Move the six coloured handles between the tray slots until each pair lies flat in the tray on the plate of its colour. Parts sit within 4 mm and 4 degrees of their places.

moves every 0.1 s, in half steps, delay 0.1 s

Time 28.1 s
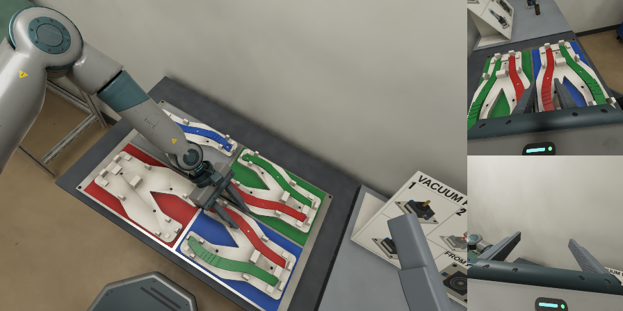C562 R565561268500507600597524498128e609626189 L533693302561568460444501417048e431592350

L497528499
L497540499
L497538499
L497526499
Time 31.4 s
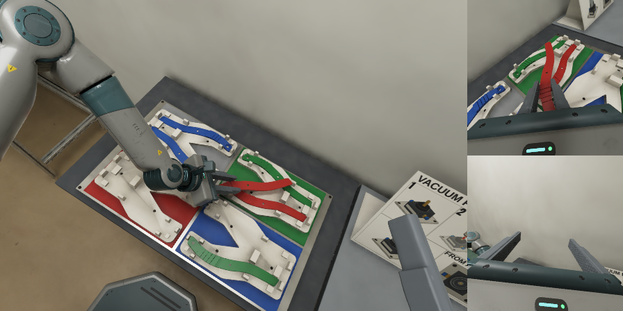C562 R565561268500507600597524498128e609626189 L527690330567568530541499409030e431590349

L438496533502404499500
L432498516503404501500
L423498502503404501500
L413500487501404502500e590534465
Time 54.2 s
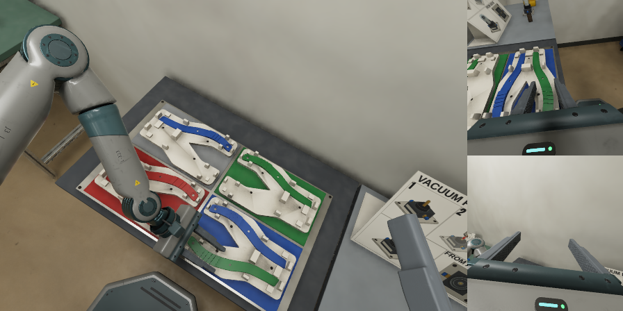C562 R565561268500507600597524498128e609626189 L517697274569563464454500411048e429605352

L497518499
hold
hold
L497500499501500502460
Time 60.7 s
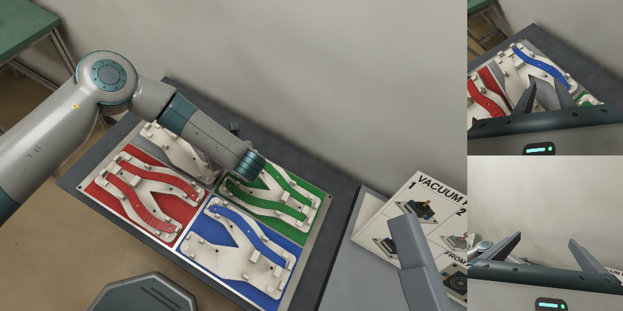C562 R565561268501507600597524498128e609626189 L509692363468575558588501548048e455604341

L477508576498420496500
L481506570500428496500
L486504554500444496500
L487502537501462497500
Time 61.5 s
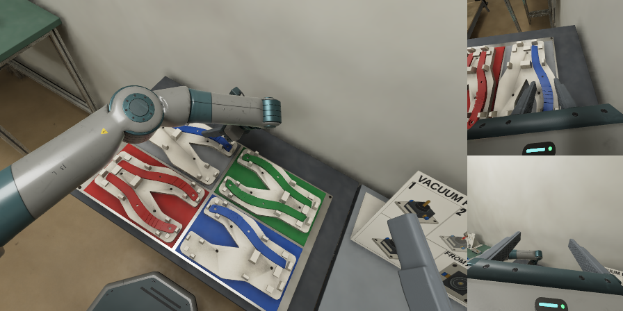C562 R565561268501507600597524498128e609626189 L505694379443577528545501589048e466618334

hold
L496514500
L496528500503500501500
L496540500
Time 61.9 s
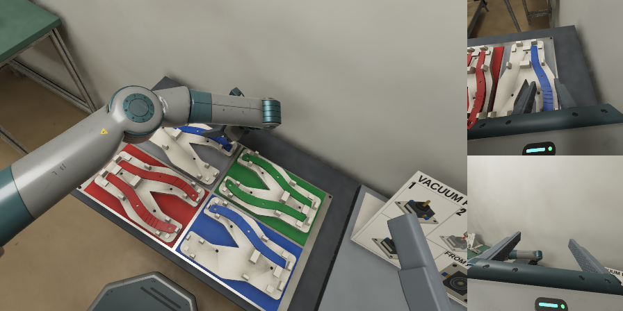C562 R565561268500507600597524498128e609626189 L505696380443577529546500589048e466619334

L497538499
L497526499
L496512497500502500500
hold
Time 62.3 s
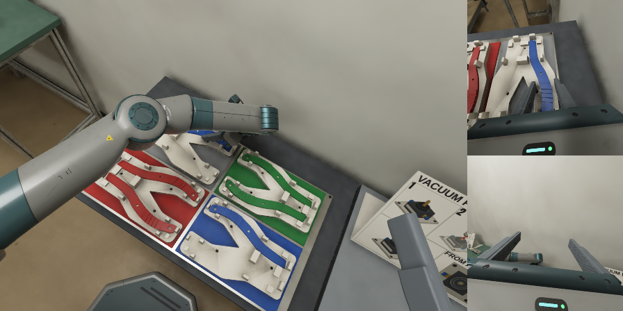C562 R565561268500507600597524498128e609626189 L505701380443576530546500589048e467623332

L495498498500500500460
L497498499500500500460
L497498499500500500470
hold
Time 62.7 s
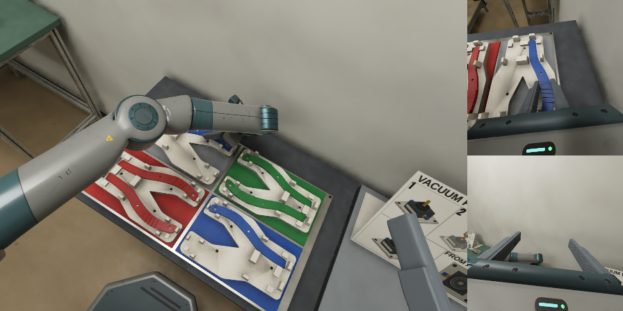C562 R565561268500507600597524498128e609626189 L505701380442576530546500589030e467623332

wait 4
L495496498
hold
hold
hold
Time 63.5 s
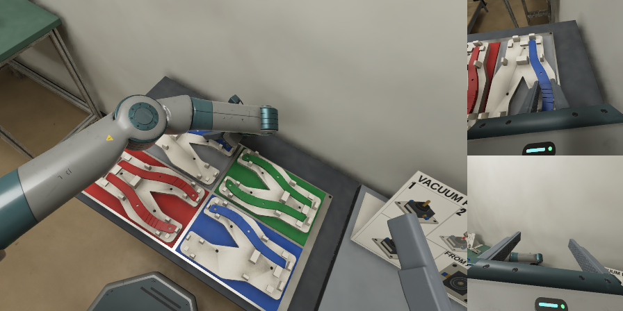C562 R565561268500507600597524498128e609626189 L505701380442576530546500589030e467623333

hold
L496482497
L496468497
L496454497500502500500
L497452495500506500500e498464505
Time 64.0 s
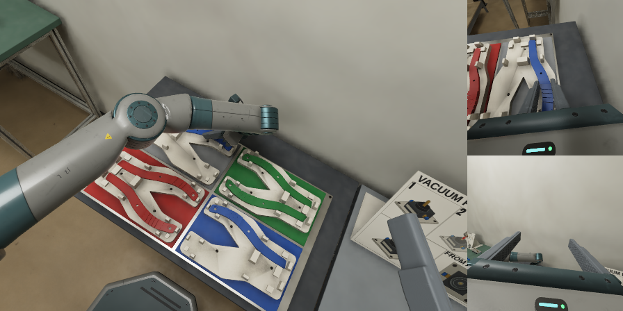C562 R565561268500507600597524498128e609626189 L505699380442576530546500589030e466622333

L501462484500518500500
L506474472500532500500
L513486454500552500500
L517490440498566501500
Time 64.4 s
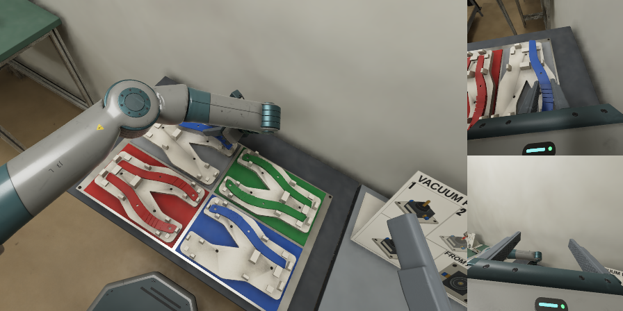C562 R565561268500507600597524498128e609626189 L506693378445576535554499584030e463615336

L520490428498578501500
L521490421497586499500e455442522
L523490415497592499500
L524490413497594499500
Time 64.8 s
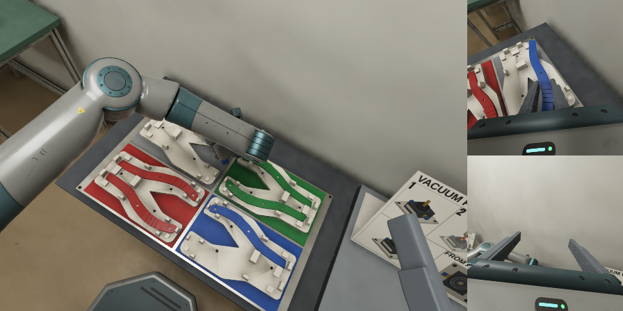C562 R565561268500507600597524498128e609626189 L510691366468576557587499549030e454603341

L521492407498594501500
L522494404498592501500
L520494401498592501500
L520496395498594501500
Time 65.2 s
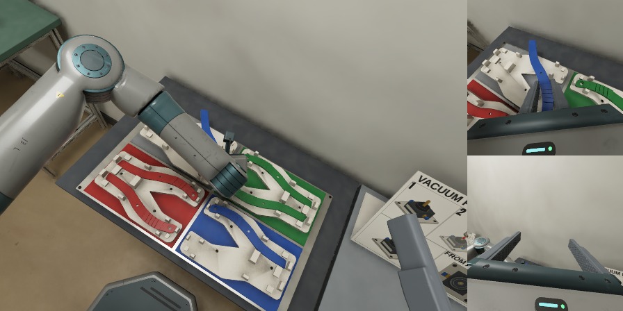C562 R565561268500507600597524498128e609626189 L514690350502576565600500497030e447596344

L518498391500594500500e465470510
L515500386500594500500e462476514
L512500383500594500500e463482511
L510502379498594501500e460488513
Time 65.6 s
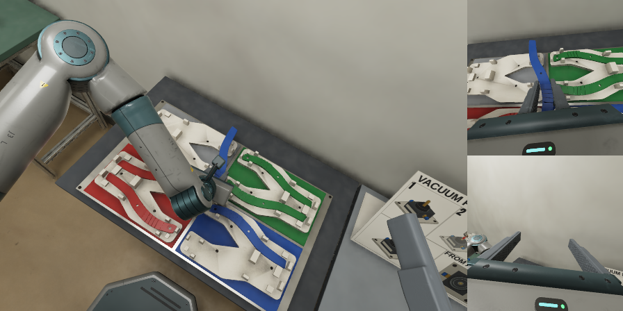C562 R565561268500507600597524498128e609626189 L517690335531576557588500452030e443593345

L506504377498594501500
L505506373498594501500
L503506369498596501500
L501508366500596500500
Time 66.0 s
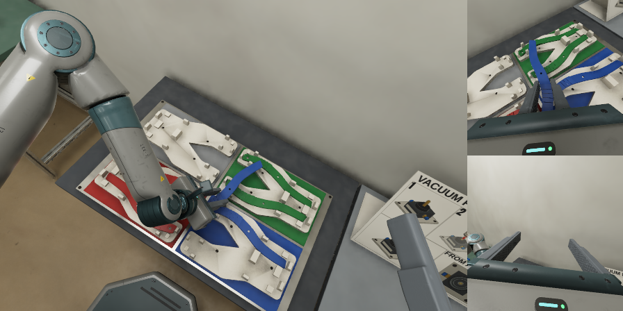C562 R565561268500507600597524498128e609626189 L518691312558576529544501410030e436590347

L499508362499596498500
L497510361498594501500
L494510369498588501500
L494508383498580501500
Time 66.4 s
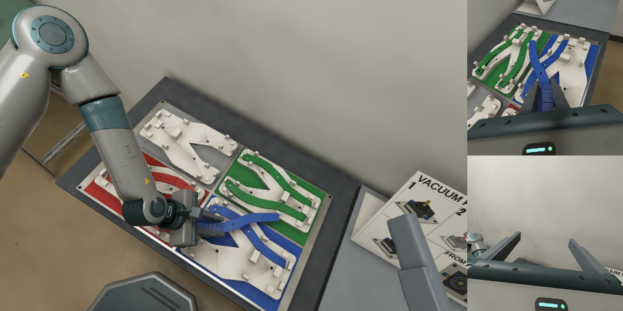C562 R565561268500507600597524498128e609626189 L518692289564577495491501400030e436588347

L494506410500564500500
L495504436500546500500
L496502464500526500500
hold
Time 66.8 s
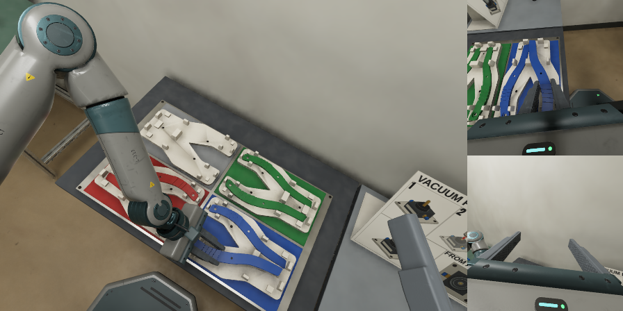C562 R565561268500507600597524498128e609626189 L517693275559577474459500409030e440585344

hold
hold
hold
hold
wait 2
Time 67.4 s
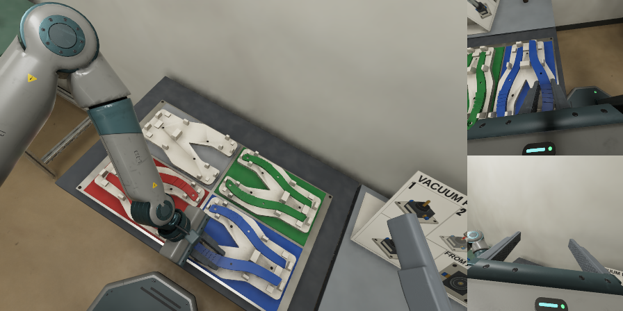C562 R565561268500507600597524498128e609626189 L517694273557577471455500411030e441584343

L499498498
L501498497
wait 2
L498498501
hold
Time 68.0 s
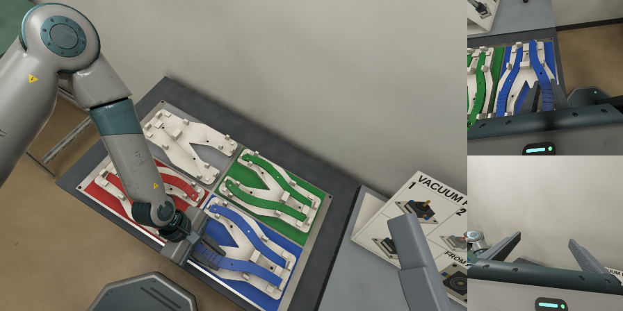C562 R565561268500507600597524498128e609626189 L517694273557577471455500411030e442584343

hold
L496510500499500498500
L494522501
L494532501499502498500
L496532502
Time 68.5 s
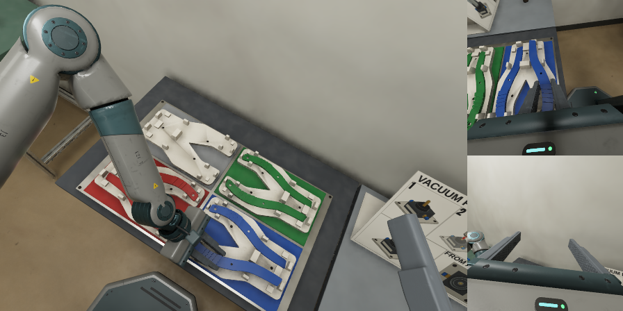C562 R565561268500507600597524498128e609626189 L517696273558576471454500411030e441588345

L497528499
L497520499500500500518
L497512499
L497504499
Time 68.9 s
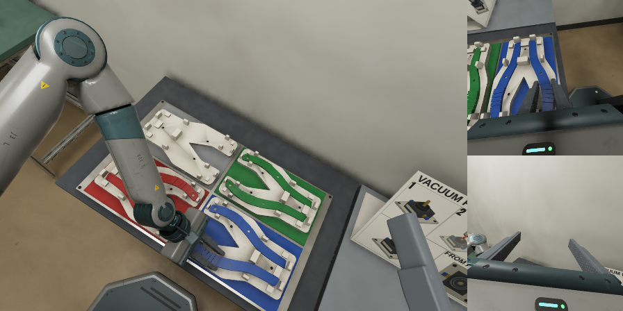C562 R565561268500507600597524498128e609626189 L517700273558576470454500411047e442592345

hold
hold
hold
L497484499
L497468499
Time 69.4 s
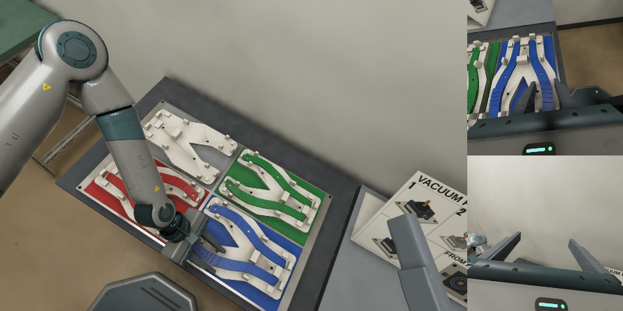C562 R565561268500507600597524498128e609626189 L517701273557576470454500411048e442593345

L500444504
L503426512500500500540
L512404525500500500540
L521388539500500500540
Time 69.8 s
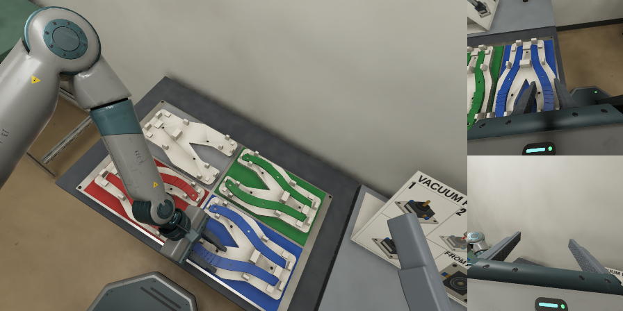C562 R565561268500507600597524498128e609626189 L517694274557576470454500411049e441585344

L528380553499500498540
L531384558499500498538
L525406550
L518434538
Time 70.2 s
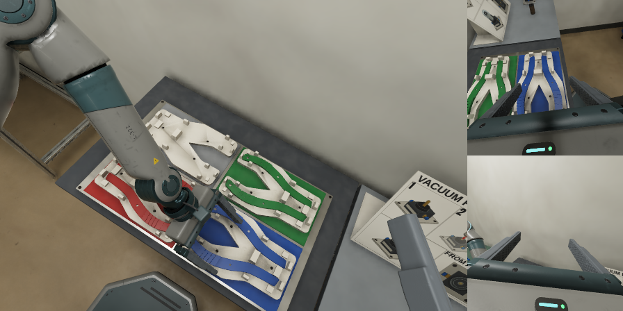C562 R565561268500507600597524498128e609626189 L522675282558576470454500411127e435563336

L511464522
hold
hold
hold
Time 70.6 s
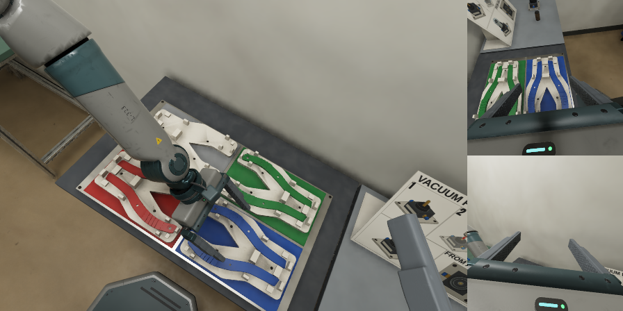C562 R565561268500507600597524498128e609626189 L525667287558576470454500411127e432554331

hold
hold
hold
hold
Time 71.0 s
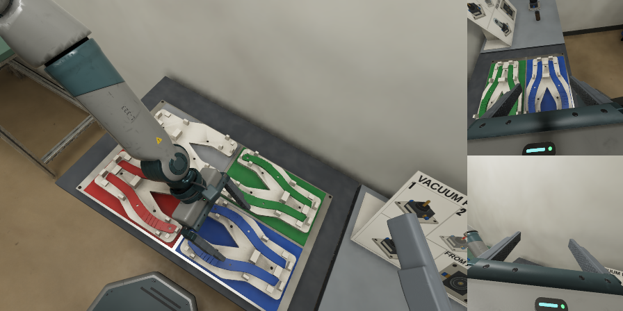C562 R565561268500507600597524498128e609626189 L525667287558576470454500411127e432554331

hold
hold
hold
hold
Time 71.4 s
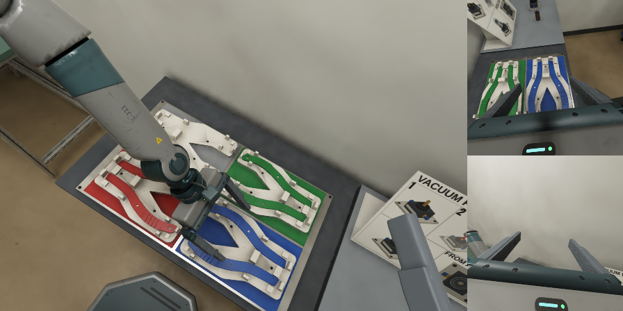C562 R565561268500507600597524498128e609626189 L525667287558576470454500411127e432554331

done
